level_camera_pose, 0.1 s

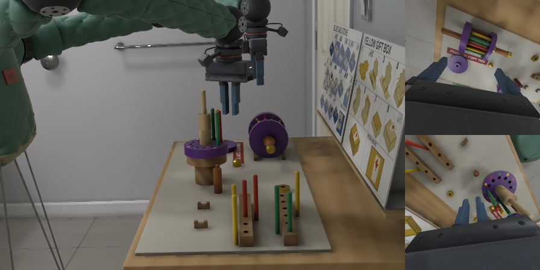R 55 291 1338, -1 100 0, -86 -1 50, 16. L 153 267 1654, 0 100 0, 4 0 -100, 110. Camera 509, -1 26 97, 100 5 0
R514573585499600500414499550016 L538567664500600500504500400110

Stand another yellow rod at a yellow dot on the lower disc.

R521578575500600500417500556026
